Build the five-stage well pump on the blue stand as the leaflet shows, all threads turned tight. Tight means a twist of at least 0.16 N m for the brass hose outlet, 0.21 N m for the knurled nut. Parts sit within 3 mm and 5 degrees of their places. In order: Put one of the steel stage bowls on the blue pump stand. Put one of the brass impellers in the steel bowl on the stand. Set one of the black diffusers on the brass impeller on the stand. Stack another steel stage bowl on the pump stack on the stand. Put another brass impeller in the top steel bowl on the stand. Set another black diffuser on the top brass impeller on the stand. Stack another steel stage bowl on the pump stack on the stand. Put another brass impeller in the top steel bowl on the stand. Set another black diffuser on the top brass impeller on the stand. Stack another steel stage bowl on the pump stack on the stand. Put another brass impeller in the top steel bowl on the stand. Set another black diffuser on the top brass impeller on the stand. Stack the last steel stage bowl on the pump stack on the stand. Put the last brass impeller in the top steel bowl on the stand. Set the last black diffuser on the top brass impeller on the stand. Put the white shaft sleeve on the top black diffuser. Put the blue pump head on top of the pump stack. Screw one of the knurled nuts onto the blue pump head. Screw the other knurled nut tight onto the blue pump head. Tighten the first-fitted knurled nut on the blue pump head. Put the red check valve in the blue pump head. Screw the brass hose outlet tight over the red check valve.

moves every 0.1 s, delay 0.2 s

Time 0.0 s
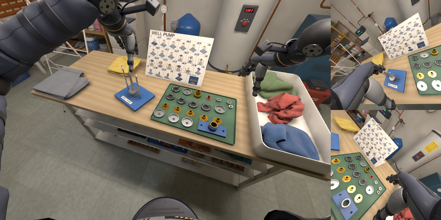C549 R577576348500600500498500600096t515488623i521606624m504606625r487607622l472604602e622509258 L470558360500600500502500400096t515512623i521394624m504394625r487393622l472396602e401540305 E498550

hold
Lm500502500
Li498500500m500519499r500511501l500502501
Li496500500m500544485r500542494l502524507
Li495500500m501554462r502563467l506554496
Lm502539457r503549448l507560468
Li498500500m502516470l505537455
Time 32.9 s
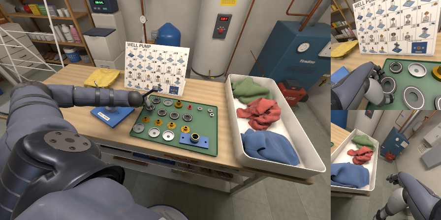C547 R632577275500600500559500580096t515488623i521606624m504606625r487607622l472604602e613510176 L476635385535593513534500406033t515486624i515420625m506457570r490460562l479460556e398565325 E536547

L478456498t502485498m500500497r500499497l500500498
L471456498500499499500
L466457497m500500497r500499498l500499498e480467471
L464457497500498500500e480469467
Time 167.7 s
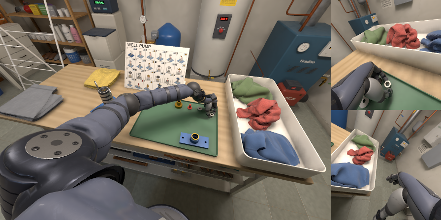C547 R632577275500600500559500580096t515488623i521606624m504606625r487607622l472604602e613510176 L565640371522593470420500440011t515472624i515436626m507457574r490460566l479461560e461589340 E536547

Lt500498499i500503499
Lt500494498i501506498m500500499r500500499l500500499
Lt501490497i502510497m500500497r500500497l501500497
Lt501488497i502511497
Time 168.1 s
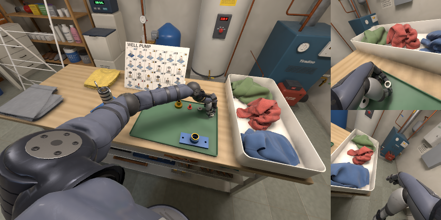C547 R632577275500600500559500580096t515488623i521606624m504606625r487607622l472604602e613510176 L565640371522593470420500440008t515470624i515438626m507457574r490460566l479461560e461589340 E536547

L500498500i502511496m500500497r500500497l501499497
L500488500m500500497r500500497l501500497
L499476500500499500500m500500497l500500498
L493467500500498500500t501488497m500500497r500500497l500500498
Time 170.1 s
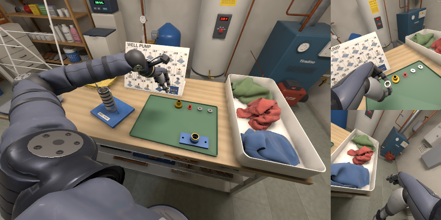C547 R632577275500600500559500580096t515488623i521606624m504606625r487607622l472604602e613510176 L499595376536593490471500404007t515469624i515439625m507455563r490457556l478458551e401560328 E536547

L448488502500486500500
L447491503500486500500e477473463
L446493502499486500500e481477463
L446494503499486500500e484476463
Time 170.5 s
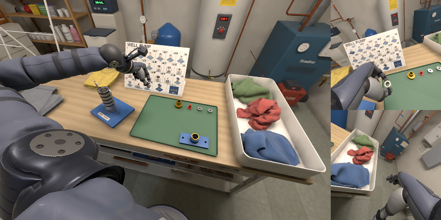C547 R632577275500600500559500580096t515488623i521606624m504606625r487607622l472604602e613510176 L476589377537593498492501400007t515469624i515439625m507455563r490457556l478458551e388546314 E536547

L446496502500486501500e488476464
L446498502500485501500
L447499502500485500500
L448499503500486500500
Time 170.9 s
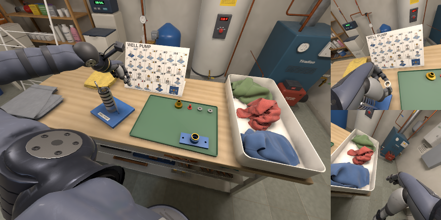C547 R632577275500600500559500580096t515488623i521606624m504606625r487607622l472604602e613510176 L453587379537593505513500401007t515469624i515439625m507455563r490457556l478458551e381536298 E536547

L449499503500486500500
L455499502500488501500
L463500501500490501500
L474503501500493500500
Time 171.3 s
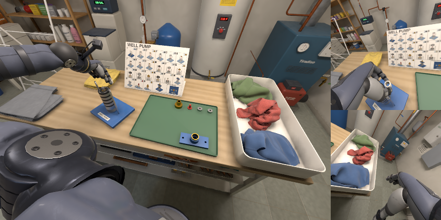C547 R632577275500600500559500580096t515488623i521606624m504606625r487607622l472604602e613510176 L431587380535593513534500406007t515469624i515439625m507455563r490457556l478458551e378529285 E536547

L484507501500495500500
L492505501
hold
L500500500
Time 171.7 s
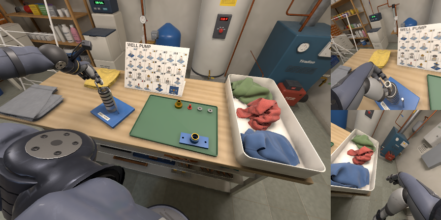C547 R632577275500600500559500580096t515488623i521606624m504606625r487607622l472604602e613510176 L421589381534593516543500410007t515469624i515439625m507455563r490457556l478458551e378527281 E536547

hold
hold
hold
L500504500500502500500
L499507501500504500500
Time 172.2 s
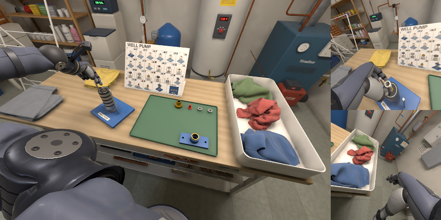C547 R632577275500600500559500580096t515488623i521606624m504606625r487607622l472604602e613510176 L420589381533593516543500410007t515469624i515439625m507455563r490457556l478458551e378527281 E536547

L499508501500505500500
L499509501500505500500
L500511500500504499500
L500512500
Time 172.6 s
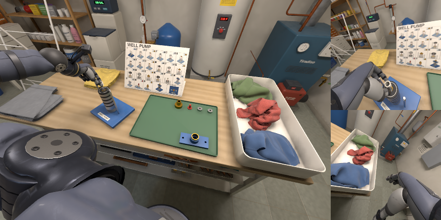C547 R632577275500600500559500580096t515488623i521606624m504606625r487607622l472604602e613510176 L420592381534593514537500407007t515469624i515439625m507455563r490457556l478458551e378528281 E536547

L500511500500501500500
L500511499
L500510499
L500507499
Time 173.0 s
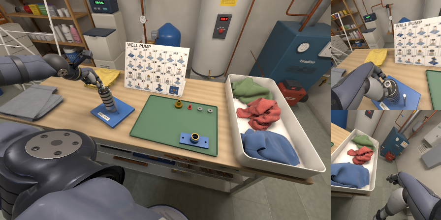C547 R632577275500600500559500580096t515488623i521606624m504606625r487607622l472604602e613510176 L420597381535593513534500406007t515469624i515439626m507455563r490457556l478458551e378529282 E536547

L500504500
hold
hold
hold
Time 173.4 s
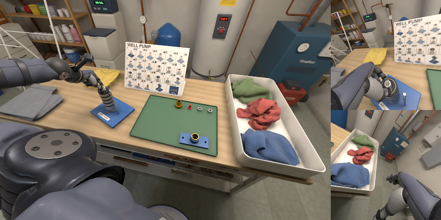C547 R632577275500600500559500580096t515488623i521606624m504606625r487607622l472604602e613510176 L420599382535593513534500406007t516469624i515439626m507455563r490457556l478458551e378529283 E536547

L500501499t500495498i501506498
L500500499t500499500i500499500
L500499500t500502500i500499500
L500496500t500503500i500498500e499503498
L500487500t500504500i500497500
L500477500t500507500i500492500m500500502r500501502l500501501
L500468499t500515500i500485500m500502506r500501504l500500503
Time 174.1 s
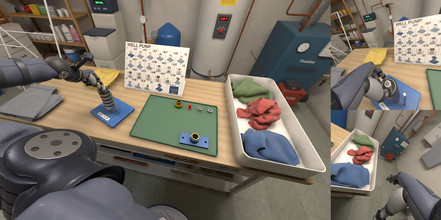C547 R632577275500600500559500580096t515488623i521606624m504606625r487607622l472604602e613510176 L420597381535593513534500406011t515471624i515436626m507455563r490457556l478458551e377529283 E536547

L500463500t500521500i500479500m499502507l500501503
L500463500t500523500i500477500m499501507r500501506l501502506
L500467500m500500505
L500474500r500501505l500500503
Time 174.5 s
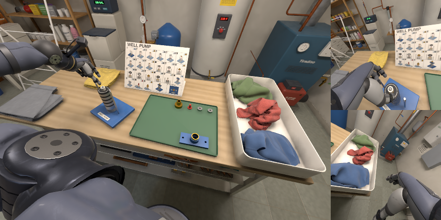C547 R632576275500600500559500580096t515488623i521606624m504606625r487607622l472604602e613510176 L420583381535593513534500406038t515489624i515417626m506457569r490459560l478459554e378527280 E536547

L500481500m500500502r500500502l500500502
L500489500r500500502
hold
hold
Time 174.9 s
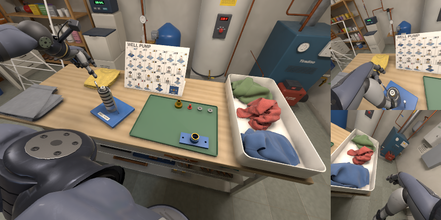C547 R632576275500600500559500580096t515488623i521606624m504606625r487607622l472604602e613510176 L420573381535593513534500406055t515501624i515405626m506457574r490460565l478461559e378526278 E536547

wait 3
Lt500501500i501498499m500500504
Lt500504500i504495499m499499520
Lt500508500i506493500m499478542
Lt500509499i506491499m500445544
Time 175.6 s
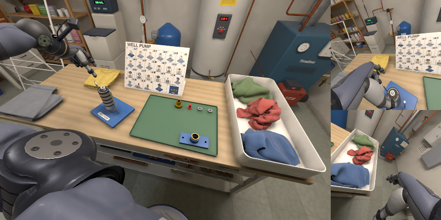C547 R632576275500600500559500580096t515488623i521606624m504606625r487607622l472604602e613510176 L420573381535593513534500406056t515502624i515405626m506457575r490460566l478461559e378526278 E536547

Li505495499m501447527
Lt500503499m501468507
Lm501483500
hold
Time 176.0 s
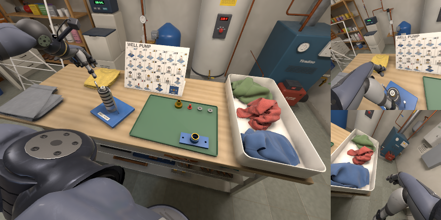C547 R632576275500600500559500580096t515488623i521606624m504606625r487607622l472604602e613510176 L420573381535593513534500406095t515512623i523397625m506406626r490460566l478461559e378526278 E536547

Li500496499
hold
hold
hold
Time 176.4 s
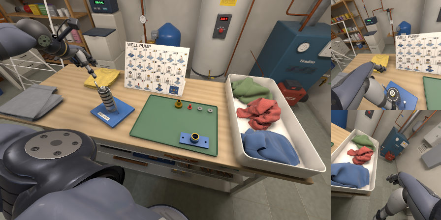C547 R632576275500600500559500580096t515488623i521606624m504606625r487607622l472604602e613510176 L420573381535593513534500406096t515512623i524396625m507394626r490460566l478461559e378526278 E536547

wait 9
L510502501500504502500t500487502i500510501m500507500
L521505501500508504500t500483502i500515501m500512500
L531509501500511506500t500485501i500513501m500511500
L537510501501513507500t500490500i500511500m500511500
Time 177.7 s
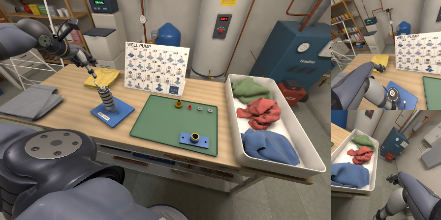C547 R632576275500600500559500580096t515488623i521606624m504606625r487607622l472604602e613510176 L420573381535593513534500406096t515512623i524395624m507394626r490460566l478461559e378526279 E536547

L542512500500515508500t500496500i500510500m500512500
L545512500500517508500t500494500i500503500m500510500
L546513499500517508500i500503500m500505500
L546514498501518507500t500497500m500503500
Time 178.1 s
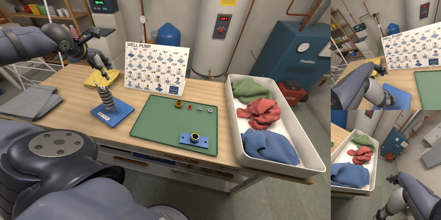C547 R632576275500600500559500580096t515488623i521606624m504606625r487607622l472604602e613510176 L436578381526596507514503401064t515493625i524415626m506412626r490460566l478461559e379527288 E536547

L545515496501518507500r500500499
L545516493501518507500t500494499i500504499m500505499r500500497l501500498
L545517491501518506500t500499500i500501500m500501500r500500499l501500500
L545518490500518505500t500501500i500499500m500499500r500500501
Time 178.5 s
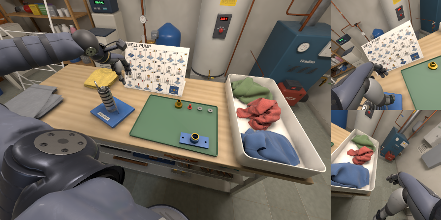C547 R632576275500600500559500580096t515488623i521606624m504606625r487607622l472604602e613510176 L456584380516599502487504401056t515489625i524418626m506418626r490460566l478461559e383534302 E536547

L544519488500518505500
L544520485501519504500
L543520483501519503500
L543521481501519503500
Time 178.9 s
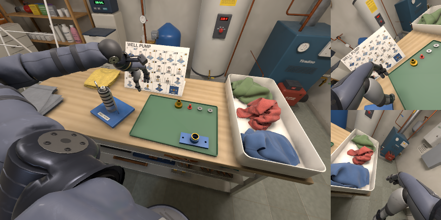C547 R632576275500600500559500580096t515488623i521606624m504606625r487607622l472604602e613510176 L475592375507600499461502408054t515488625i524418625m506418625r490460566l479461559e389547316 E536547

L542522479501519503500e524528522
L542523478501519502500
L541523477501519501500
L540525474501519501500
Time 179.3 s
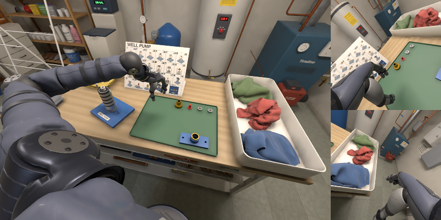C547 R632576275500600500559500580096t515488623i521606624m504606625r487607622l472604602e613510176 L493601367502600499436500423055t515488625i524418625m506418625r490460566l479461559e399560326 E536547

L539525473501519500500
L539526471500519500500
L538526471500518500500
L537524472500518500500
